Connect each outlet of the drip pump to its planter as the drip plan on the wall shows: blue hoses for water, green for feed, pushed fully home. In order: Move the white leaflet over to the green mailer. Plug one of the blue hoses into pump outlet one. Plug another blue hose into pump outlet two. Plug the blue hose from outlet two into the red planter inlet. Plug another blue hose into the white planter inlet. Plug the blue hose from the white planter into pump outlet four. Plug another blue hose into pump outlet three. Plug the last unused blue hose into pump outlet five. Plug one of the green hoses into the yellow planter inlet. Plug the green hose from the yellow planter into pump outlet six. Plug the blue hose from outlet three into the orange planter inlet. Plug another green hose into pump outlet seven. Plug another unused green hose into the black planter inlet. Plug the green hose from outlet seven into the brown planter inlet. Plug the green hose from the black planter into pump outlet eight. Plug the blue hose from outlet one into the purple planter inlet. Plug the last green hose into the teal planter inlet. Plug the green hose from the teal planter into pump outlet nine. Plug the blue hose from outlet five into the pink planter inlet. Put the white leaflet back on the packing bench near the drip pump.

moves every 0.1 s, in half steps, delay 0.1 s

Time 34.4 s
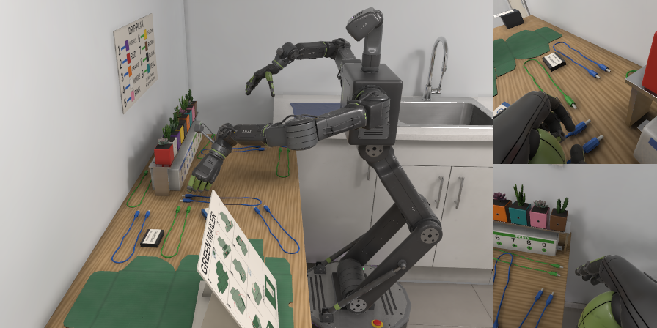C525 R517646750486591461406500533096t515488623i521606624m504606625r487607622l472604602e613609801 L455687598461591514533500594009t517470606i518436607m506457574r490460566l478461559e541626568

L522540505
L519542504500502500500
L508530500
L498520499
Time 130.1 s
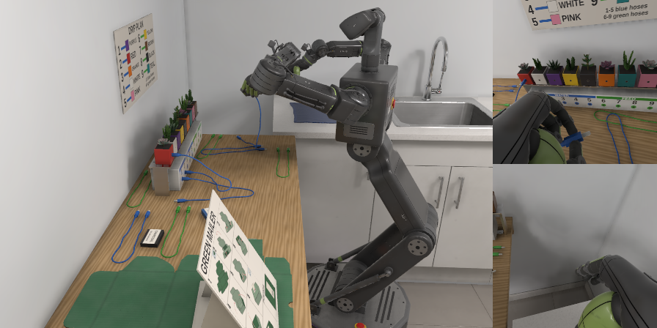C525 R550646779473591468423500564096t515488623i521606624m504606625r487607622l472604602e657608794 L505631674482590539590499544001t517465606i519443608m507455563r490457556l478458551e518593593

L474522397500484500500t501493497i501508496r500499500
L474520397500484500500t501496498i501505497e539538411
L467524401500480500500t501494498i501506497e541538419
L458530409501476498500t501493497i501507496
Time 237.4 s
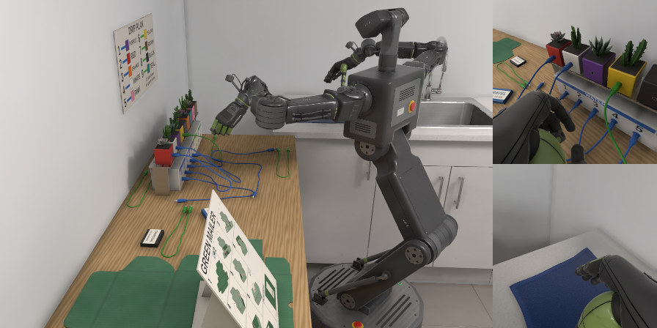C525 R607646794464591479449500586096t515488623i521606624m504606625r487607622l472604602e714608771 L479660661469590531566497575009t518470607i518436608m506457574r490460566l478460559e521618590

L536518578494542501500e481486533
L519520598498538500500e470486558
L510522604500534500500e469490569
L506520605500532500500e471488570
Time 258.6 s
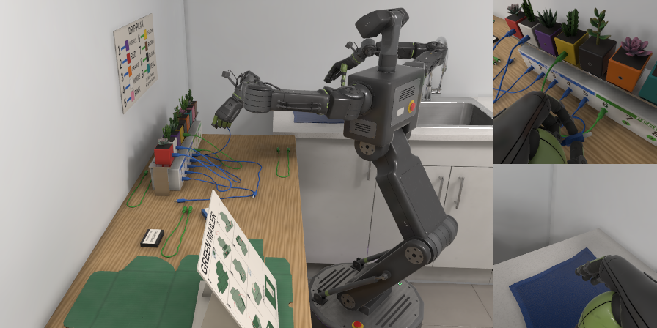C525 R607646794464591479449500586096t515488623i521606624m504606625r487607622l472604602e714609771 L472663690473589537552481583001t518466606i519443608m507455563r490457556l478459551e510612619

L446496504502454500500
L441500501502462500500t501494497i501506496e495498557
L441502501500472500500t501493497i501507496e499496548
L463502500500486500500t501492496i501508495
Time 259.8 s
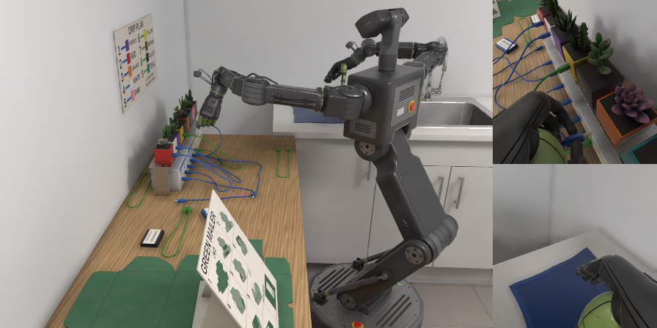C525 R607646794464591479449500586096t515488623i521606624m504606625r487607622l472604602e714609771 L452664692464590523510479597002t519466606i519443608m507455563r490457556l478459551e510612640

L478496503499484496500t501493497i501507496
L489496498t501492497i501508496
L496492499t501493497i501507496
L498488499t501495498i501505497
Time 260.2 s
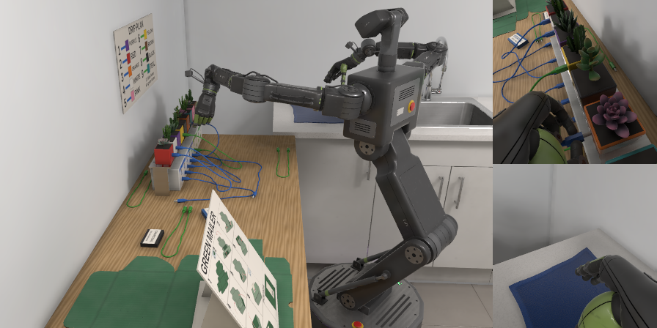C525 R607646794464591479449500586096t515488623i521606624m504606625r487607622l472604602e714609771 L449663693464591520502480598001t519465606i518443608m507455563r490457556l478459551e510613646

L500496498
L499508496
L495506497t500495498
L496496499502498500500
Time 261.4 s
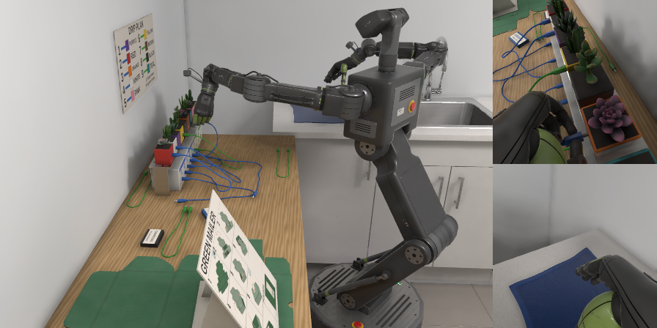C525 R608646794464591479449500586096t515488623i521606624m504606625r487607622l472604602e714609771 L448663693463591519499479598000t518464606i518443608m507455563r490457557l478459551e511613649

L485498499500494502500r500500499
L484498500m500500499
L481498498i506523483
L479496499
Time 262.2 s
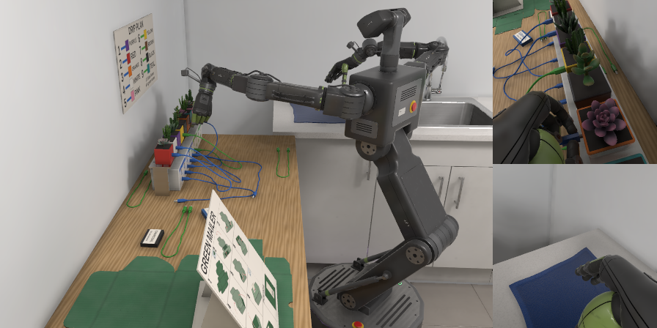C525 R608646794464591479449500586096t515488623i521606624m504606625r487607622l472604602e714608771 L446663693463591517496480598000t514463605i518442609m507455563r490457556l478459551e512614654

L482494502
L487496499500506502500t507478485i506525481r500499500
L497498497500512500500t507479486i506525482
L497498497t506484490i504518487m500501503r500501502l500500501
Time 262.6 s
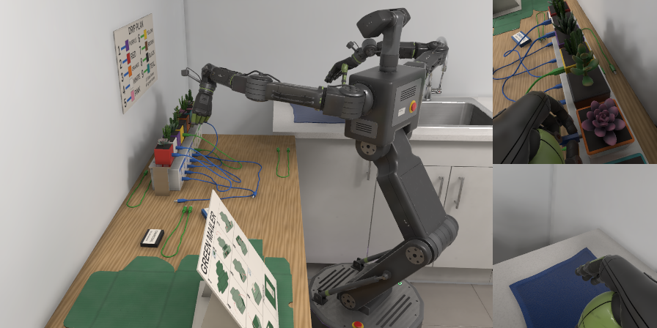C525 R608646794464591479449500586096t515488623i521606624m504606625r487607622l472604602e714608771 L446663693463591519499480598000t514463606i518442609m507455563r490457556l478459551e511614651

Lt504496498i501505495m500501506r500504504l501501503
L496496499t503506501i499495499m499501510r500502508l501502507
Lt503508501i499494499m499500509r500501507l500501504
Lt502508502i499494500m500500505
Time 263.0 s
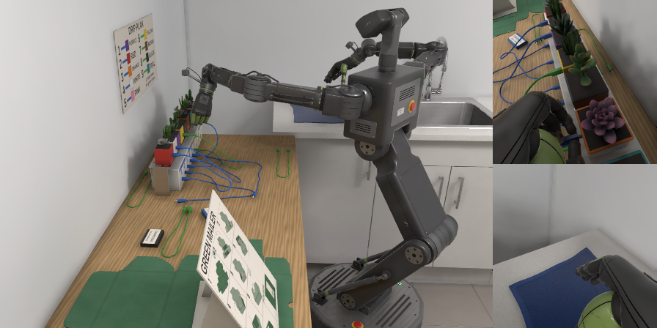C525 R607646794464591479449500586096t515488623i521606624m504606625r487607622l472604602e714608771 L445663694463591519501480598005t517467606i518438608m506457572r490460564l479460557e511614650

Lt501504501i500497500m500500502r500500502l500500502
Lt500501500
L505496497500502502500t500499499i500501500r500500501
L507494496501504504500l500500501
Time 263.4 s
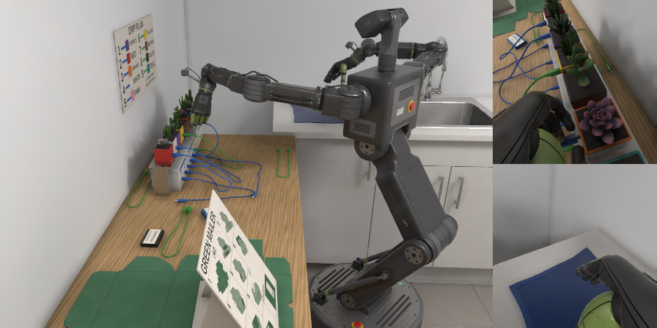C525 R607646794464591479449500586096t515488623i521606624m504606625r487607622l472604602e714609771 L446663693463591519501480598010t518471607i518435608m506457574r490460566l478460559e511613650

L511492495499508506500
L516490496500508508500
L518490496500508508500e498488472
hold
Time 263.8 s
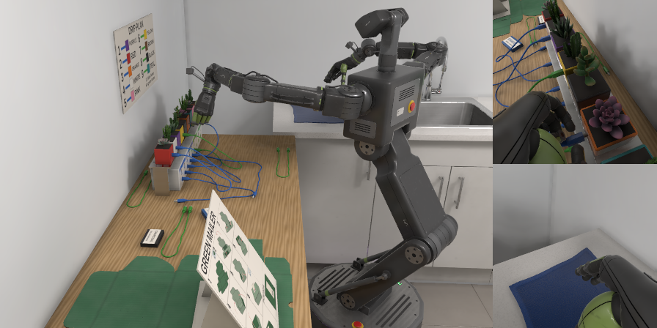C525 R607646794464591479449500586096t515488623i521606624m504606625r487607622l472604602e714609771 L449661693459589522509480598009t518470606i518436608m506457574r490460566l478460559e510612643

L503496497500502502500
hold
hold
L498506499501498498500
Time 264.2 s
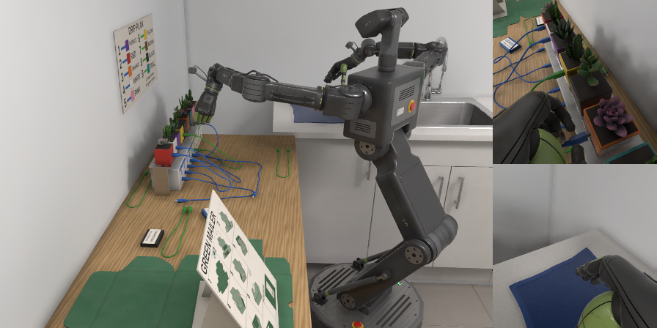C525 R607646794464591479449500586096t515488623i521606624m504606625r487607622l472604602e714609771 L449661693459588522509480598009t518470606i518436608m506457574r490460566l478460559e510611643

L495514497501496498500
L495518497
L500514498
L501508498
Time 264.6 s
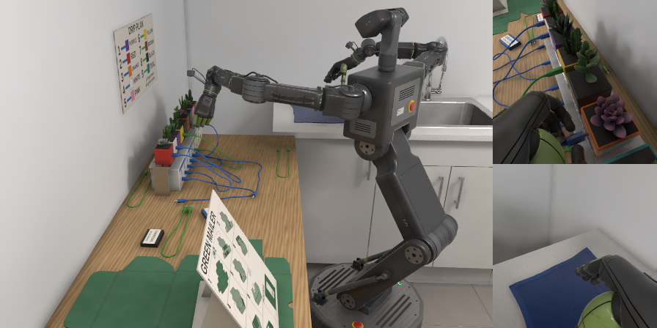C525 R607646794464591479449500586096t515488623i521606624m504606625r487607622l472604602e714609771 L448664693459589522507480598009t518470606i518436608m506457574r490460566l478460559e510613644

hold
hold
Lt500496500i501505500
hold
Lt500496500i501505500
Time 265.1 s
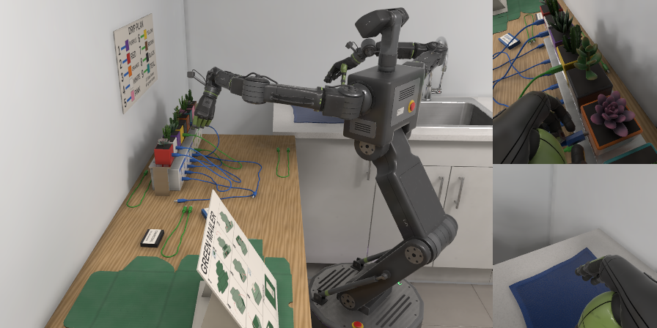C525 R607646794464591479449500586096t515488623i521606624m504606625r487607622l472604602e714609771 L448665693459589522507480598006t518469606i518438608m506457574r490460566l478460559e510613644

Li500505500
Lt500501500i500505500
Lt500498498i500504497
Lt501488493i502512492m500500497r500500497l501500498
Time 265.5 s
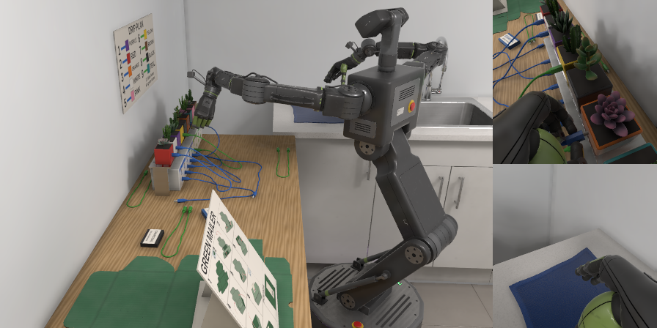C525 R607646794464591479449500586096t515488623i521606624m504606625r487607622l472604602e714609771 L448665693459589522507480598003t518468607i518442609m506457574r490460566l478460559e510613644

Lt502479487i504518486
L502498500500498500500t503479487i505519486m500500497r500500497l501499497
L502496500500494500500t503478487i505521486m500500497r500500497
L502494500500490500500m500500497r500500497l500500498
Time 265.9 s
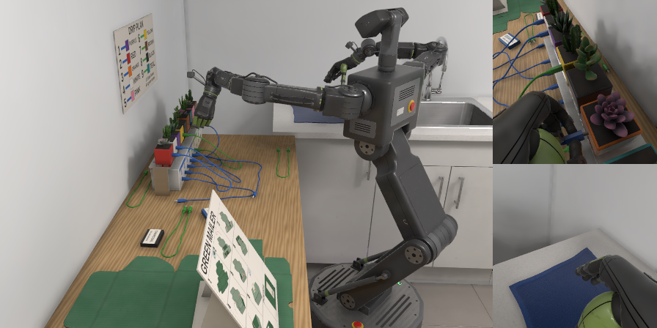C525 R607646794464591479449500586096t515488623i521606624m504606625r487607622l472604602e714609771 L448665693459589521506480598000t518465604i519444607m506457571r490460563l479460556e510613645

L498494499500486502500m500500497r500500497l500500498
L494496499500486502500t503478486i505522484m500500497r500500497l500500498
L492496500500486500500
L489498498500488500500m500500497r500499497l500499498
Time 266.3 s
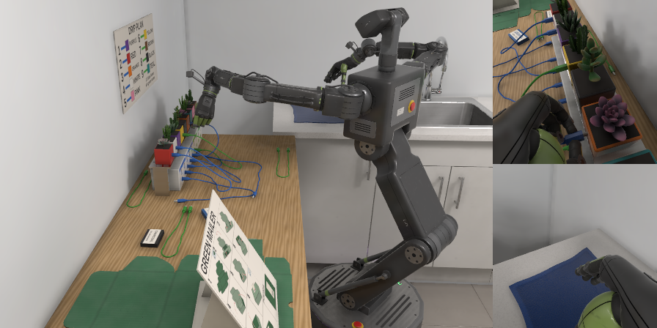C525 R608646794464591479449500586096t515488623i521606624m504606625r487607622l472604602e714609771 L447664693457589517497480598000t517464605i519443608m506457567r490460559l478460554e511614650

L485498497
L483498498
L479498499m500499498r500499499l500499499
L477498499
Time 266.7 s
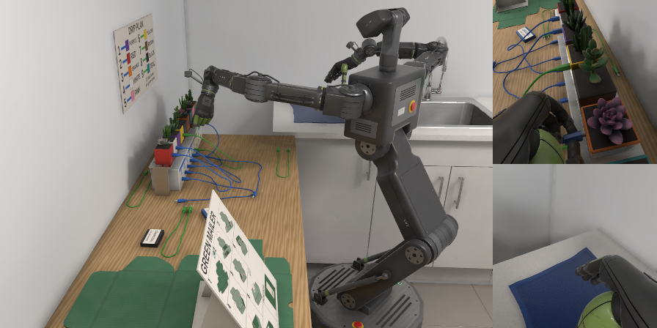C525 R608646794464591479449500586096t515488623i521606624m504606625r487607622l472604602e714608771 L447664693457589515492480598000t515464605i519443608m506457564r490459557l478459552e512615653

L478498503
L485498506i505523484m500499500r499499499
L488494503
L488492501
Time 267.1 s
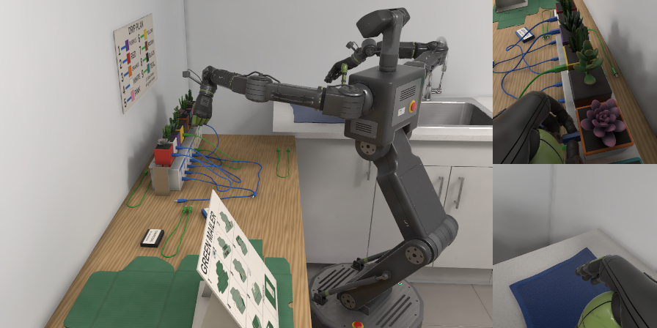C525 R608646794464591479449500586096t515488623i521606624m504606625r487607622l472604602e714608771 L445664693456589515492480598000t514463604i518443608m506455563r490458556l478458551e512615654

L487494499
L487496495
L487498495
L487500495
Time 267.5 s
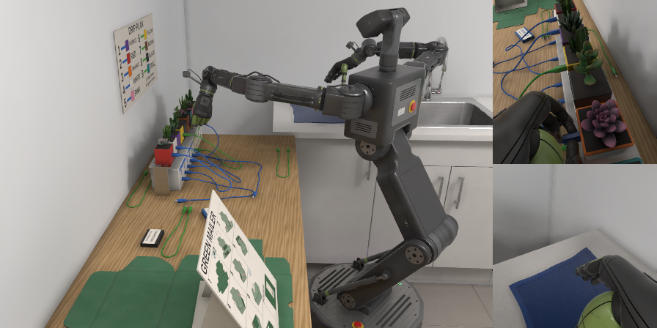C525 R608646794464591479449500586096t515488623i521606624m504606625r487607622l472604602e714608771 L445664693456589515493480598000t514463604i519443608m506455563r489458556l478458551e512615653

L487502499
L486502503500500500500
L487500507
L490498509
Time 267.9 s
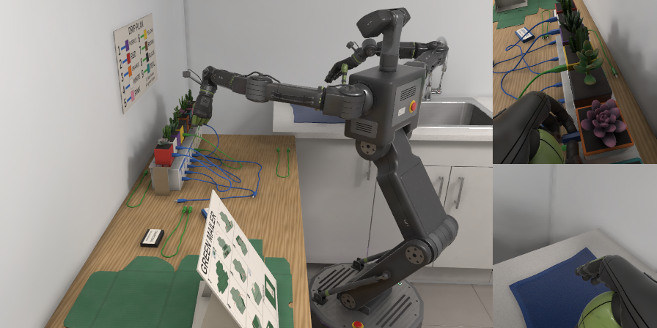C525 R608646794464591479449500586096t515488623i521606624m504606625r487607622l472604602e714608771 L445664693456589515492480598000t514463604i519443608m506455563r489458556l478458551e512615654

L497496503500508500500
L503496497500512500500t506479487r500499500
L505496495t505485492i504517489m500501502r500500502l501501501
L503496497502504500500t503497500i501504497m500500506r501502506l501503503
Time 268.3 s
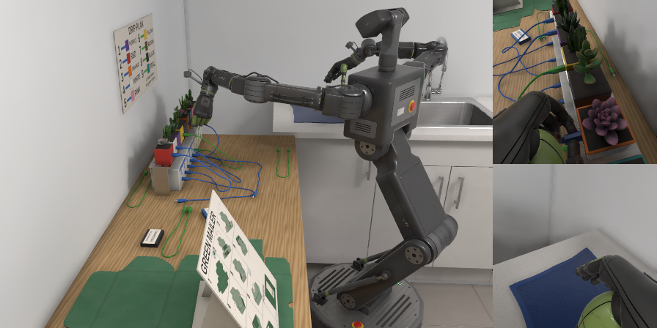C525 R607646794464591479449500586096t515488623i521606624m504606625r487607622l472604602e714608771 L446664693457589517497480598000t516464605i518443608m506455563r490457556l478458551e511614650

Lt502505502i499494500m500501510l501503507
Lt502507502i499493500m500501508r500501507l500501504
Lt501507502i499493500l500500502
Lt500503500i499497500m500500502r500500502l500500502
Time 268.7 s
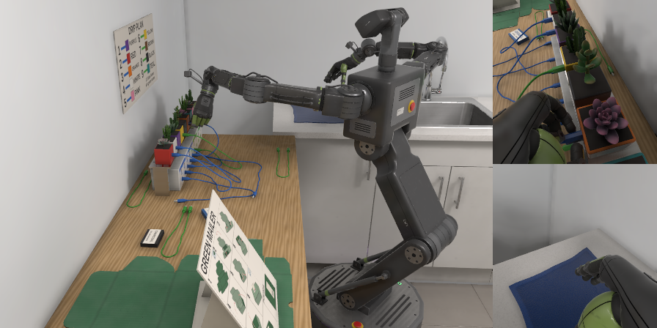C525 R607646794464591479449500586096t515488623i521606624m504606625r487607622l472604602e714609771 L446664693457589518498479598009t518470607i518436608m506457573r490460564l478460557e511614649

Lt500500499r500500502
Li500501500
L505492495500506500500m500500501l501500501
L511486495500512500500e497482480
L515482494500516500500e497484470
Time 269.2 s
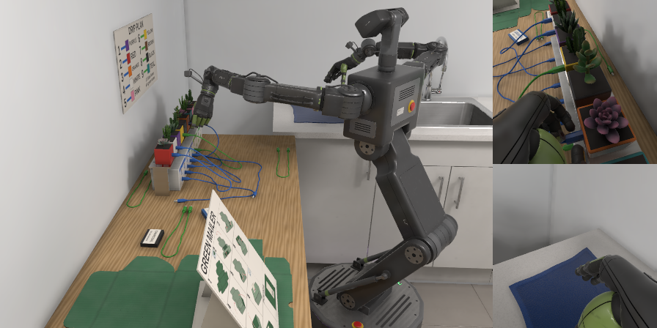C525 R607646794464591479449500586096t515488623i521606624m504606625r487607622l472604602e714609771 L447663693458589519501479598009t518470606i517435608m506457574r490460566l479461559e510613647

L515484494500514500500e497490476
L509490496500508500500
hold
hold
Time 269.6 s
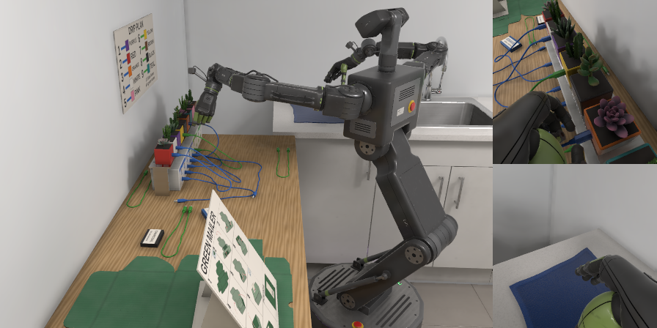C525 R608646794464591479449500586096t515488623i521606624m504606625r487607622l472604602e714609771 L449661693459589522509479597009t518470606i517436608m506457574r490460566l479461559e510611643

hold
hold
L525484494498508500500
L552474492499516502500
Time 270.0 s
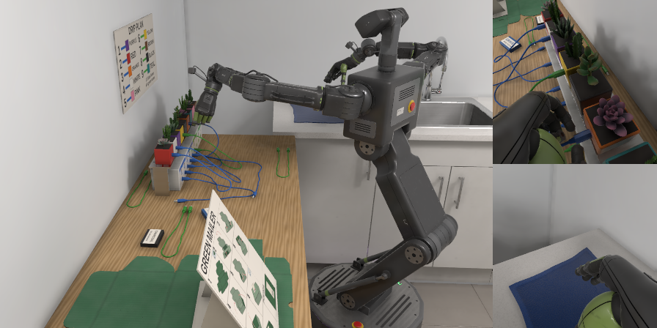C525 R607646794464591479449500586096t515488623i521606624m504606625r487607622l472604602e714609771 L449661693460589522509480598009t518470606i517436608m506457574r490460566l479461559e510610641

L566480491495528503500
L571494490491536504500
L570502492489540505500
L568504492489542505500
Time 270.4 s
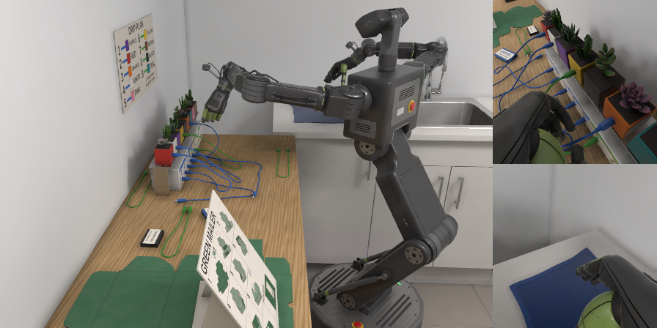C525 R608646794464591479449500586096t515488623i521606624m504606625r487607622l472604602e714609771 L466658692463589527535486593009t518470606i517436608m506457574r490460566l479461559e510609629

L566506493489542505500e504496462
L566504493487542505500e504494466
L568502492487542505500e505496468
L564504491489538505500e504500474
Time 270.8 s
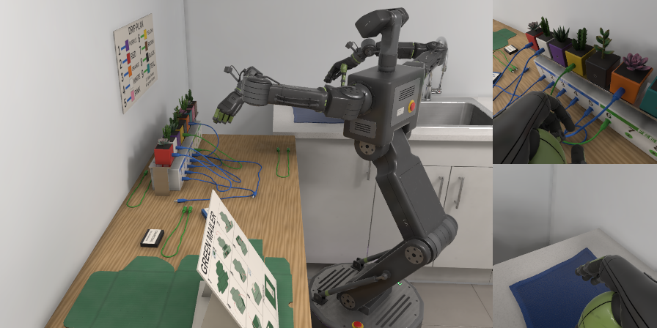C525 R607646794464591479449500586096t515488623i521606624m504606625r487607622l472604602e714609771 L479659691468590530560496580009t518470606i517436608m506457574r490460566l479461559e511608620

L538502495495524503500e503502485
L514500497e501500496
hold
hold
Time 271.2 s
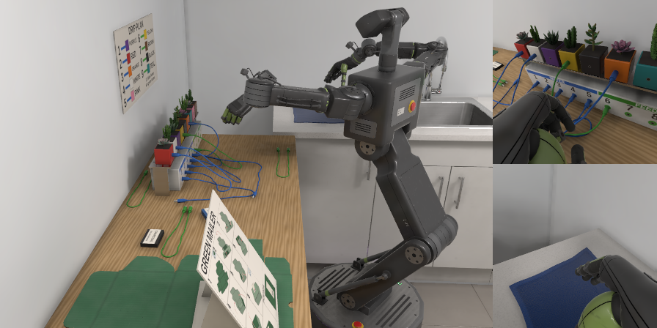C525 R608646794464591479449500586096t515488623i521606624m504606625r487607622l472604602e714608771 L486659690470590531571500570009t518470606i517436608m506457574r490460566l479461559e511608618

hold
hold
B497503500
L500498498 B490512500
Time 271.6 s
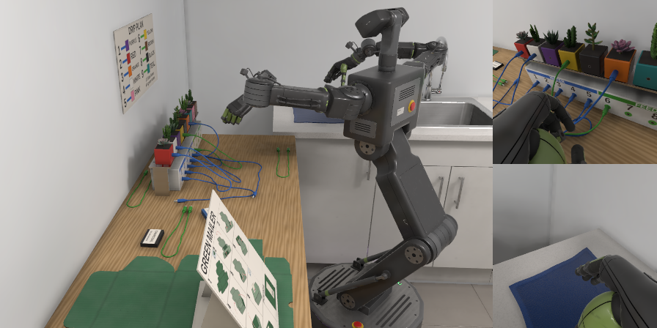C525 R608646794464591479449500586096t515488623i521606624m504606625r487607622l472604602e714609771 L486660690470590531571500570009t518470606i517436608m506457574r490460566l479461559e511608618

B480524499
B472534499
B467540499
B466540500
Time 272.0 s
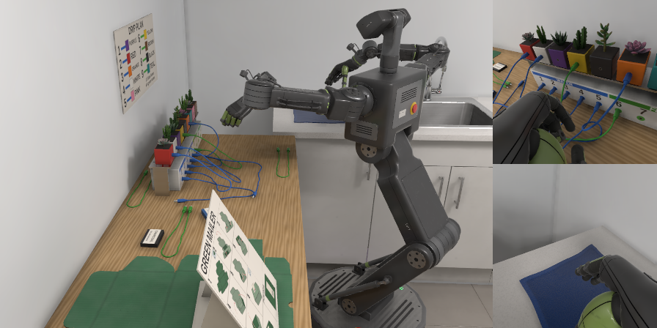C525 R607646780464591479449500586096t515488623i521606624m504606625r487607622l472604602e713608754 L485659676470590531571500570009t518470606i517436608m506457574r490460566l479461559e510609599

B471535500
B479525499
B490513499
hold
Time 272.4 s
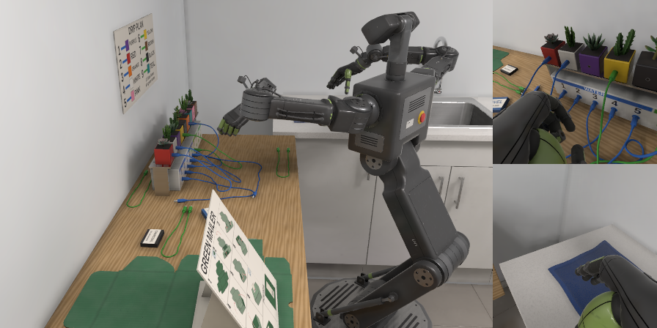C525 R606645760464591480450499586096t515488623i521606624m504606625r487607622l472604602e712609739 L483659656470590532571499570009t518470606i517436608m506457574r490460566l479461559e508608586

hold
hold
hold
hold
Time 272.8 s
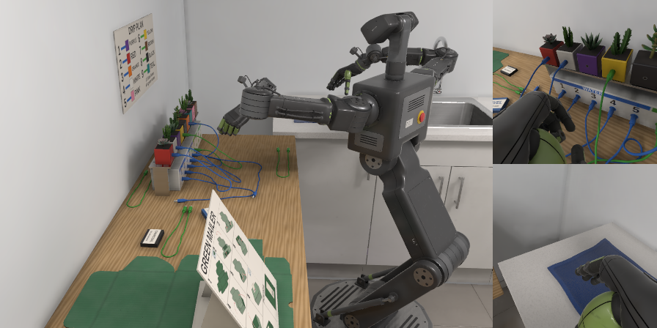C525 R606647763464591479450500586096t515488623i521606624m504606625r487607622l472604602e712608739 L483660660470591530571500570009t518470606i517436608m506457574r490460566l479461559e508608587

hold
hold
hold
hold
